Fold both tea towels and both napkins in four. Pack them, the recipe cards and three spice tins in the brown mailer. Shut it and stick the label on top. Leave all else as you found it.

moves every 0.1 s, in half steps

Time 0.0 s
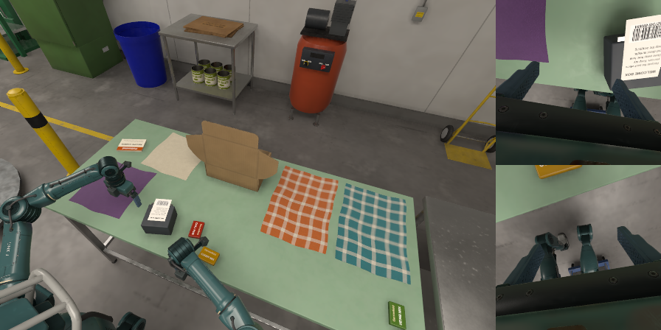C548 R456737324500600500591500458110e507693269 L376728399500600500591500458110e315685357

hold
L495492504504496499500
L485480512510490499500
L473464520516484498500
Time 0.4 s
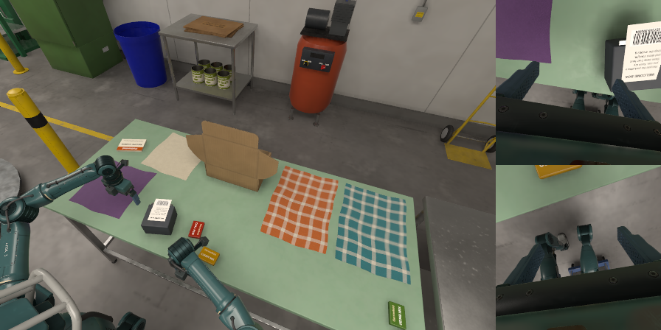C548 R456737324500600500591500458110e507693269 L374726401501600504593501463110e314684357

L464454525521478499500
L459446529525476498500
L458442532527474497500
L458442532527474497500
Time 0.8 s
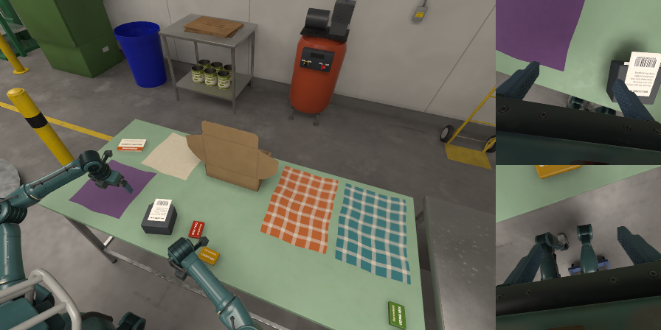C548 R456737324500600500591500458110e507693269 L366714407500598522598504480110e308681353

L458444532527474497500e476480481
L456442530527474497500e476480479
L456442530527474497500e481482481
L457442530527474499500
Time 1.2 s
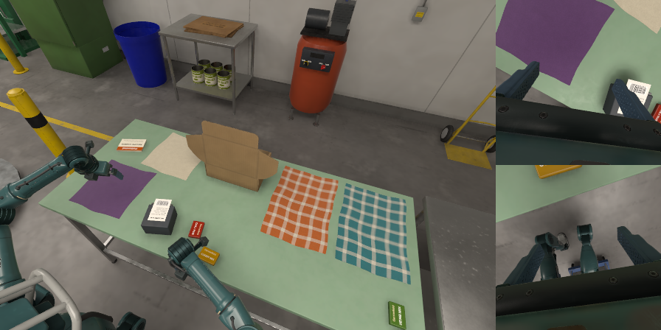C548 R456737324500600500591500458110e507693269 L357703413496592539600504500110e303677349

L456442530527474499500
L459444527525476498500
L461448527522478496500
L469456521520482497500
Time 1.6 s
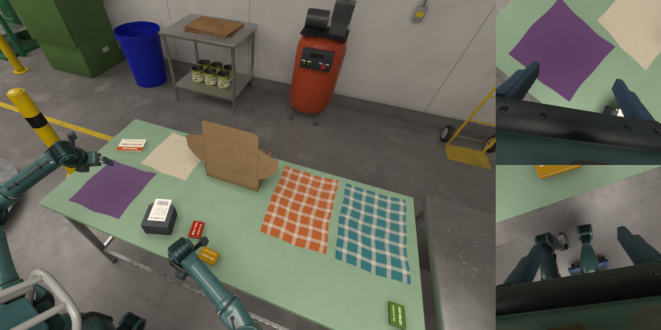C548 R456737324500600500591500458110e507693269 L348691419490584553599501517110e300675347

L476468515515486499500
L486480509509490501500
L493492505
hold
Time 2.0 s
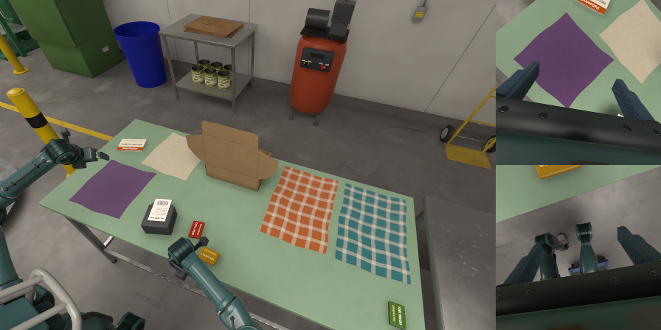C548 R456737324500600500591500458110e507693269 L346688420486581557597500523110e300674346

hold
hold
B505500502
B517499506
B534498511
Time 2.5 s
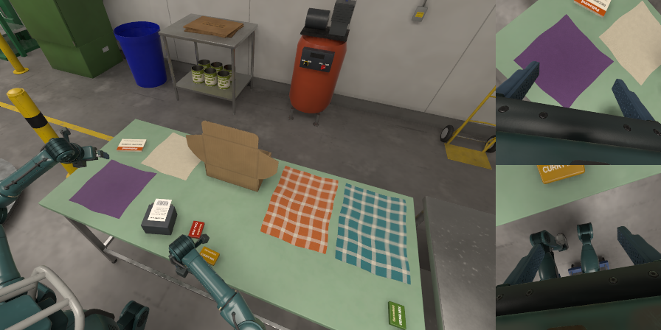C548 R457736328500600501591500459110e508693272 L345687423486581557597500524110e301674348

B548498515
B555498517
B554498517
B546498515
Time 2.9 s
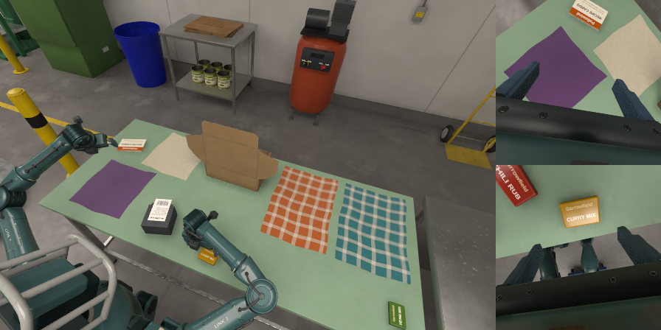C548 R464737352500600500593500463110e516693296 L348688442483581556596501529110e306674363

B533498511
B516499505
hold
hold
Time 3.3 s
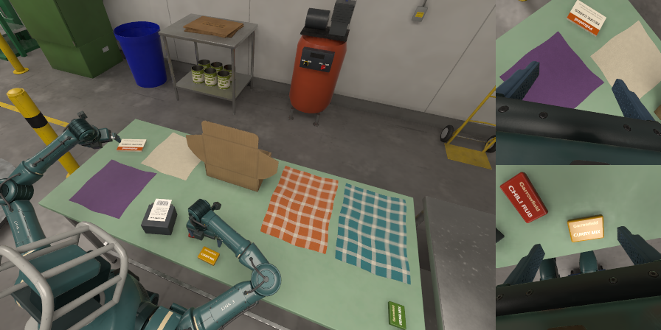C548 R465737358500600500594500465110e519693307 L348688446482581556595501530110e308674369

hold
hold
hold
hold
R501504496504500499494 L520508491497504499468
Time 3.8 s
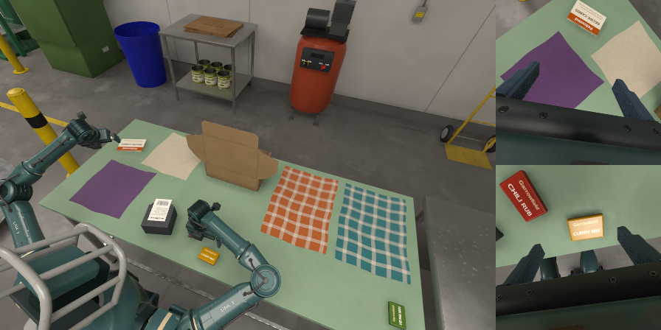C548 R465737358500600500593500465110e519693307 L348688446482581556595501530110e308674369

R501508491506502498500 L541518479494508500500
R502514489509502497500 L565526467491512499500
R502518487511504494500 L579532459489516498500
R501520485513504493500 L584538456487518498500e526496512
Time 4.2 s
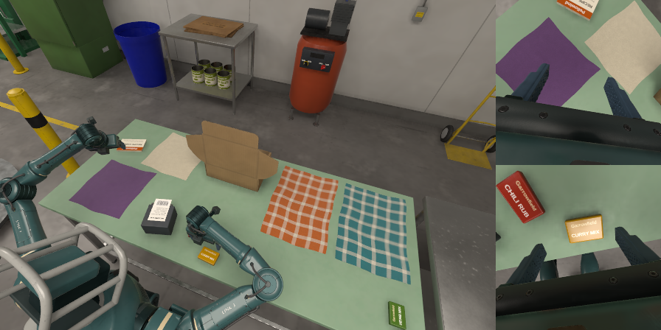C548 R465739356503600506593500463104e521694304 L360693440487584552598501522079e310674371

R502520487513504495500 L586540455487518498500e527494512
R502522489513502495500 L584540456487516498500e531496515
R501524491513502495500 L584542456486516496500e533500516
R500524494513504493500 L581544454486518496500e533502516
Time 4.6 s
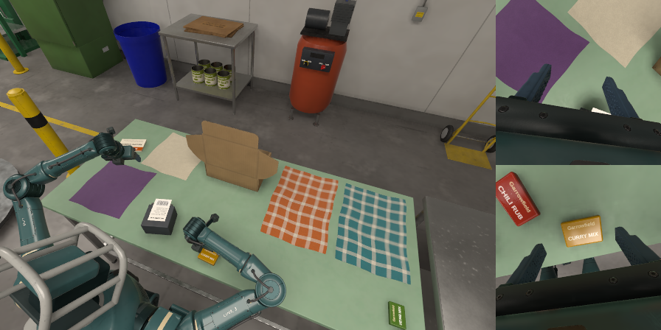C548 R466744354507599516592500461104e523695300 L378701431494589545599501510078e317674374

R501524496511504496500 L581542454487518498500e538502516
R501524497509502497500 L581542454487516498500e542502517
R502526499508502497500 L579544453487514498500e544504516
R501528502 L576544452489514500500e546504516
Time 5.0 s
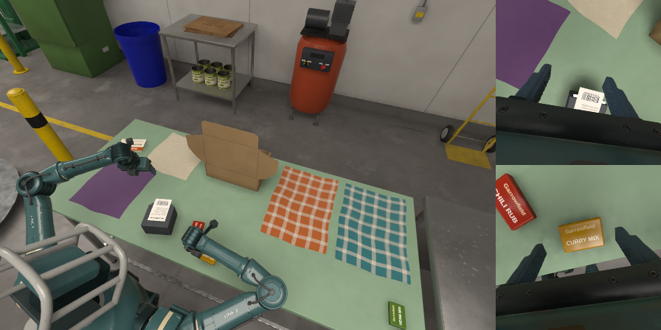C548 R466749353510597523591500459104e524697299 L395710422500593537600500498078e325674377

R500530500502500499500 L576544450489512500500e550504516
R500532500 L576546450490512501500e552506516
R500532500 L571548449490510501500e551508514
R500530500 L566546451492510501500e548508511
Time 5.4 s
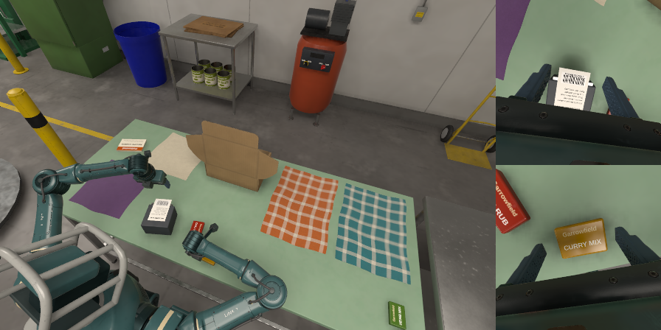C548 R466755353510597523591500459104e524700300 L410720412502595530599501490078e336675380

R500528500 L556540455493508498500
R500522500 L544532463493508498500
R500516500 L531522474
R500508500 L517512488498502501500
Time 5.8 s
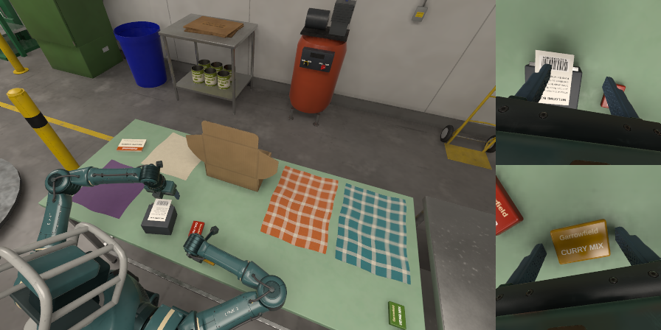C548 R466760353510597523591500459104e524702300 L420726404504596526599500485078e343677382

L507504495
hold
hold
R500502500
R500508500
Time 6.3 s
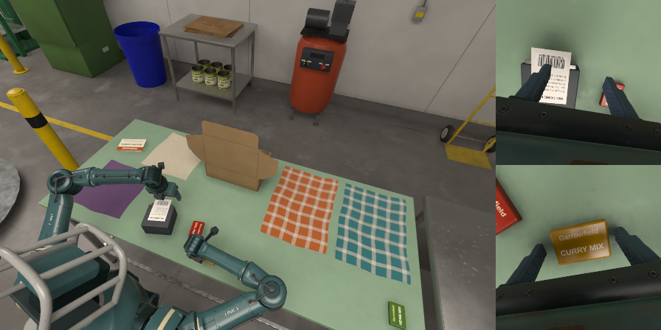C548 R466761353510597524591500459104e524703300 L421727404504597526599500485078e344677382

R500512500
R500512500
R500512500
R500500500
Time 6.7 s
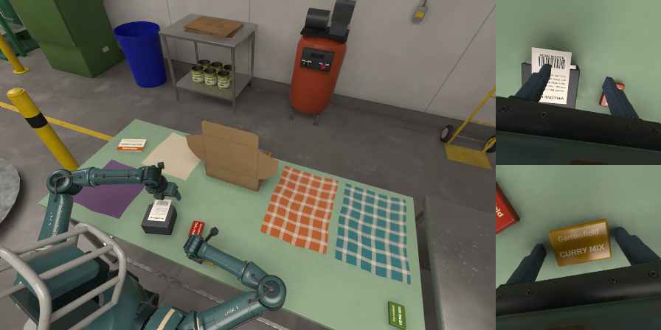C548 R466762353511597524591500459104e524703301 L421727403504596526599500485078e344677382

hold
hold
hold
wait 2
R499498498500502500500
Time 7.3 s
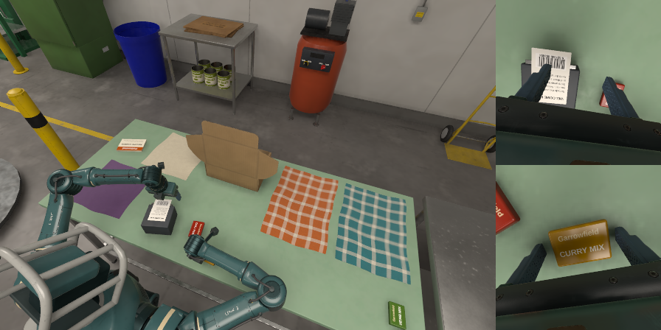C548 R466762353510597523591500459104e524703300 L421727404504596526599500485078e344677382

R497496497502502499460
R497496499502500499460
R500498500500500500460
R500500500500500500460
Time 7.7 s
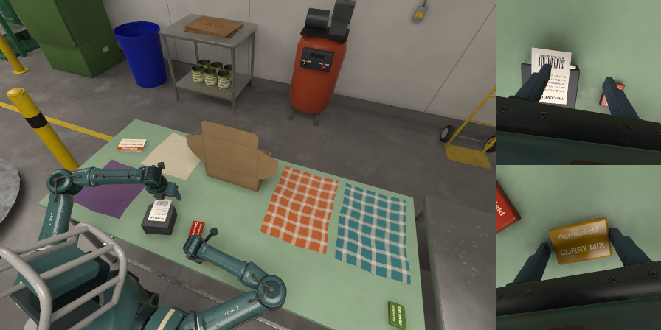C548 R466761353511597524591500458086e524703301 L421727404504596526599500485078e344677382

R500500500500500500460
R500500500500500500490
R500500500500500500490
R500500500500500500490
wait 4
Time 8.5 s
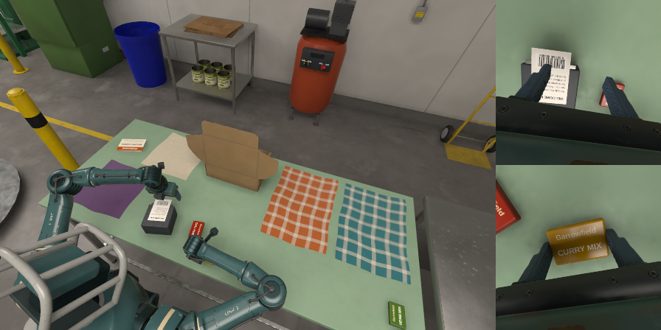C548 R466761353511597524591500458079e524703301 L421727404504596526599500485078e344677382

R502484499 L515504488
R503466497 L532508476
R507450495 L549514464
R513442493498498501500 L557518457
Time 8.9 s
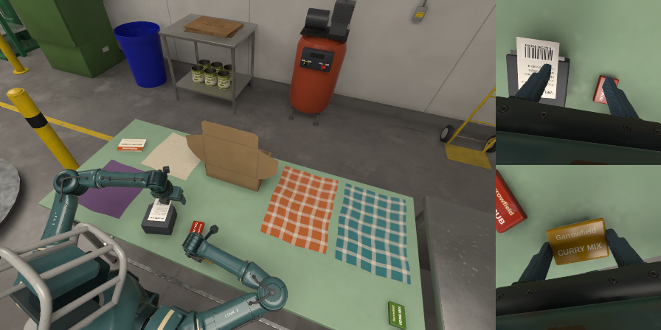C548 R467754352511596524591500459079e524701299 L428729398504597526599500485078e350677382

R523440492 L560526453
R534446488500496500500 L560530453e561502491
R552452484 L558538454e560506490
R567454481500496500500 L556544453e558512490
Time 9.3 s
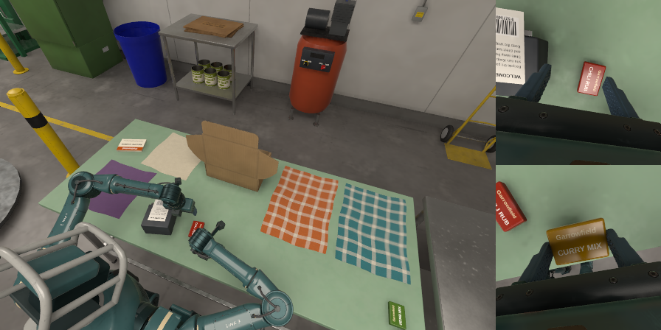C548 R475743349510597524592500461079e527698290 L441736389504596526599500485078e363678380

R576458482500494500500 L549550459e552520492
R576460482500494500500 L541554466e547522494
R566460488499496498500 L528560477e534526499
R552462492499498498500 L514564486e520528503
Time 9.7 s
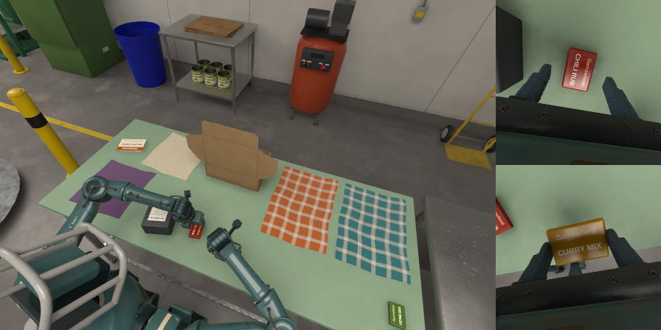C548 R490734346509597524593500464079e529700275 L448747383503596526599501485078e373682379

R537466497 L504566494e511530507
R528470501 L501566496e509530507
R518478502 L501554497e506524506
R511486502 L500542500e504520505
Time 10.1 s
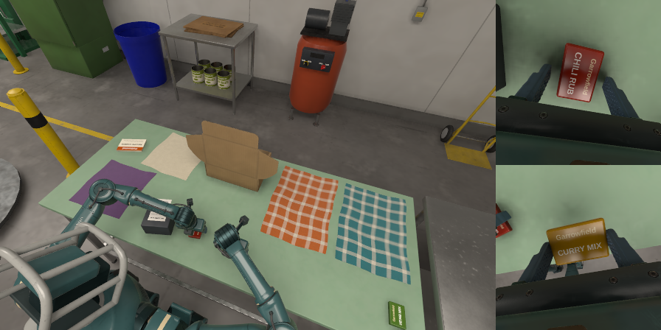C548 R495729346509597524593500464079e529699273 L449760382504596526599500485078e375688380

R506492500502500499500 L500522500e501512504
Le501504502
L500504500498500501500
hold
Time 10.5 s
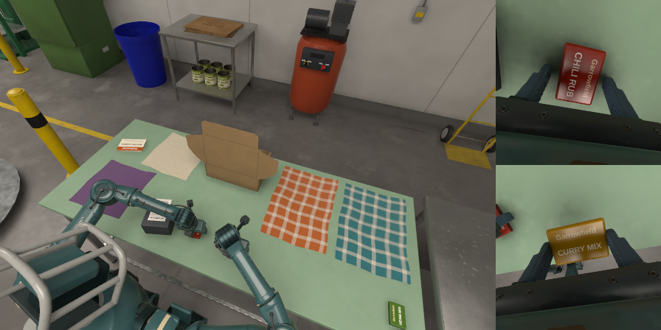C548 R496728346510596524593500464079e529699272 L449761382504597526599500485078e375690381

hold
L498500501
L498498501500500500460
L498498501500500500460
L499496503500500500460
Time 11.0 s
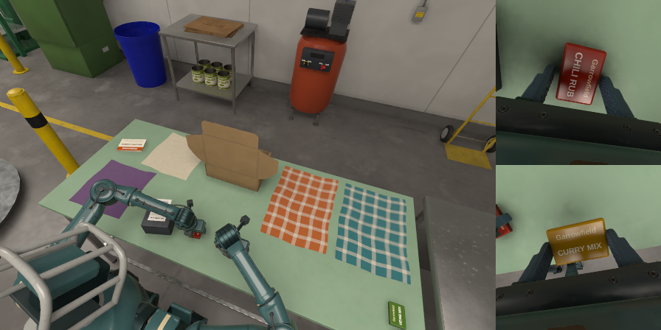C548 R496728346510597524593500464079e529699272 L449761382504597525599500485064e375690381

L499498503500500500460
L500498500500500500460
L500500500500500500490
L500500500501500502490
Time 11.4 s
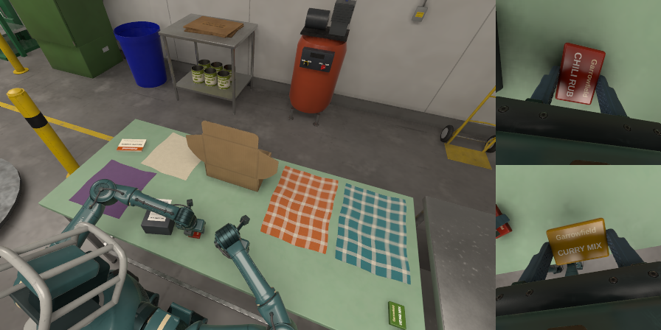C548 R496728346510597524593500464079e529699272 L449761382504597525599500485054e375690381

L500500500501500502490
hold
hold
hold
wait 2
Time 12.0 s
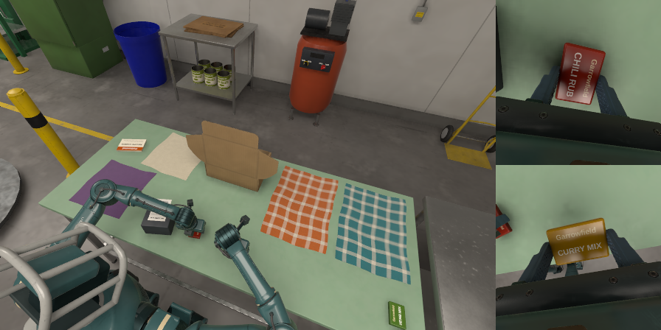C548 R496728346510597524593500464079e529699272 L449761382503597526599501485054e375690381

L502476506
L505452513
L510440528
L512446540
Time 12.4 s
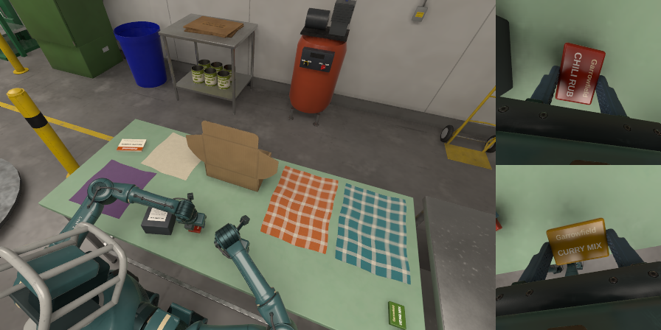C548 R496728346510597524593500464079e529699272 L450752386503597525599500485054e374687380

L510456564e497490497
L506466583e496496499
L497474601e495506504
L491480607e496514506
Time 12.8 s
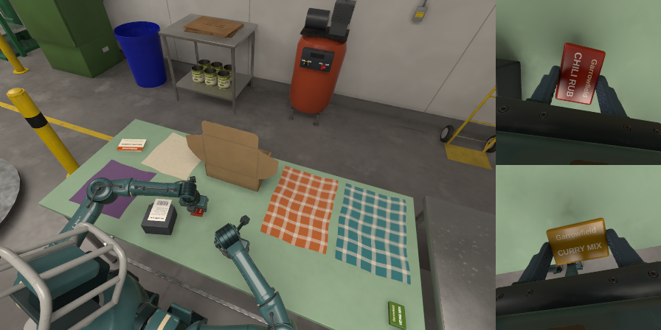C548 R496728346510597524593500464079e529699272 L450745404503597525599501485054e374687380

L482486606e494514506
L474490596
L462494583
L449500573
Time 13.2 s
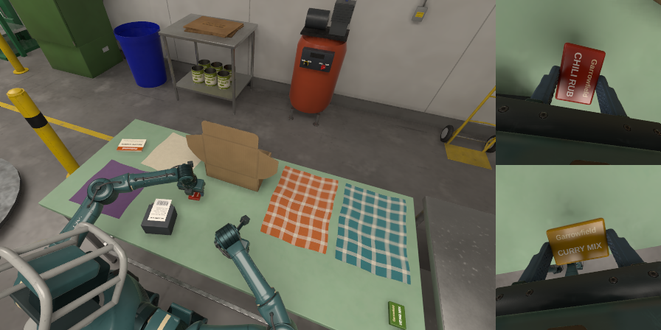C548 R496728346510597524593500464079e529699272 L443743423503597525599501485054e372690382

L435504569
L425510569e445506517
L418514569e442506516
L419516565e441512514
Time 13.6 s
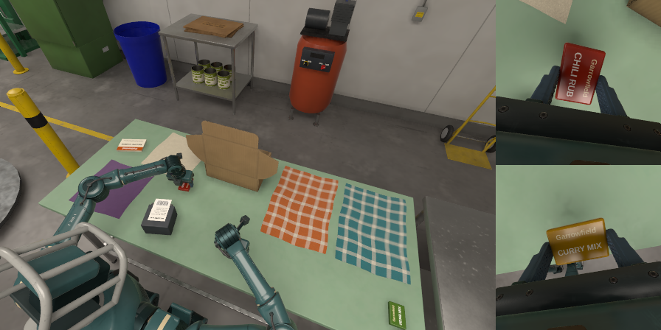C548 R496728346510597524593500464079e529699272 L427746437504597526599500485054e361691386

L426520554500500500500e447514512
L437526543e454512508
L455540529
L470554517500500500500
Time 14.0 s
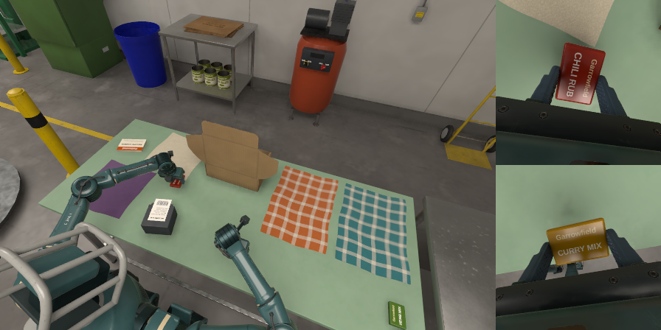C548 R496728346510597524593500464079e529699272 L415753445504597526599500484054e352695388

L482556510
L489544506
L496524501
hold
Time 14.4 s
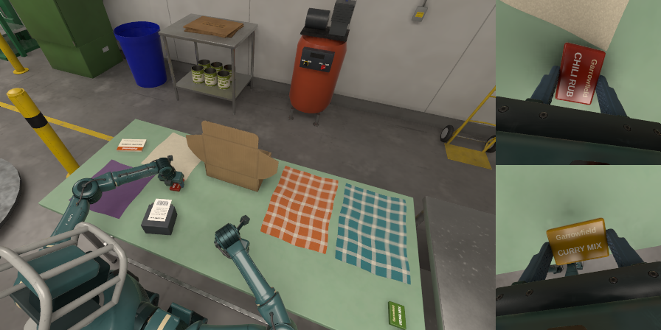C548 R496728346510597524593500464079e529699272 L413760446504597526599500484054e350699389

L500500500
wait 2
L500502500
hold
L500504500
L500504500
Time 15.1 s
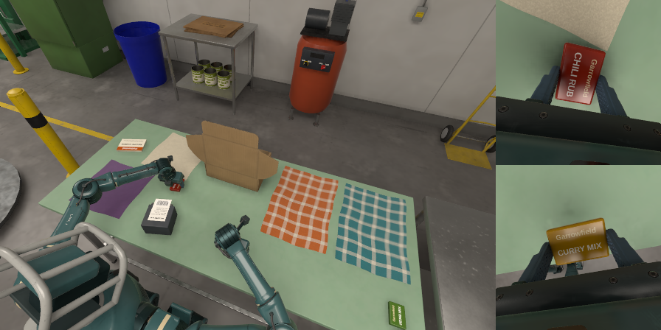C548 R496728346510597524593500464079e529699272 L413761446504597526599500485054e350700389

L500506500
L500506500
L500500500
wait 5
L500500500500500500518
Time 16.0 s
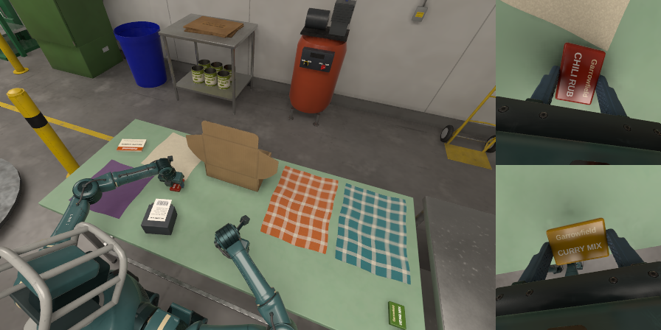C548 R496728346510597524593500464079e529699272 L413761446504597526599500485054e350700389

hold
hold
hold
hold
hold
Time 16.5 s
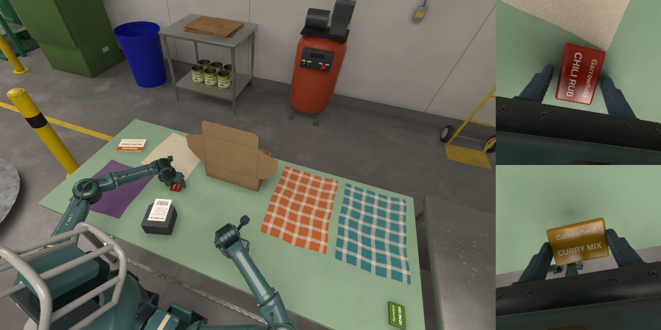C548 R496728346510597524593500464079e529699272 L413761446504597526599500485072e350700389

L499474498
L496446495500500500494
L494426489500504500500
L493428486498508501500
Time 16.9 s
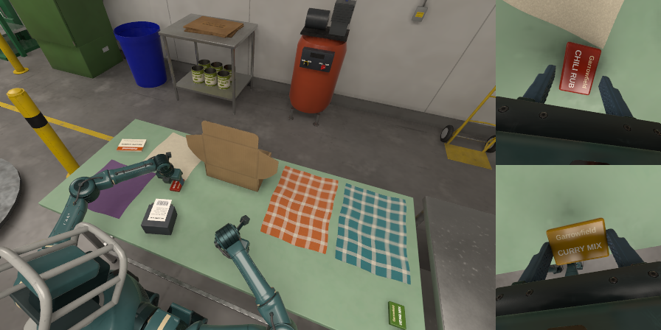C548 R496728346510597524593500464079e529699272 L413752445504597526599500484066e349696388

L496438482496520501500
L495452480497530503500
L496462478495536504500e485480495
L498466477495536504500e490480495
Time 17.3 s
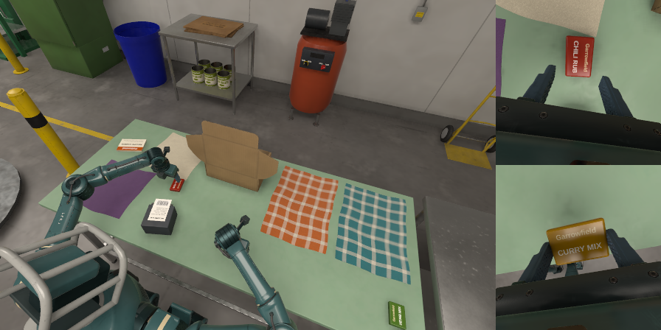C548 R496728346510597524593500464079e529699272 L412741441507597522594501465066e345691387

L500468475495536504500
L500472475494536502500
L499476473494538502500
L499478473495538504500
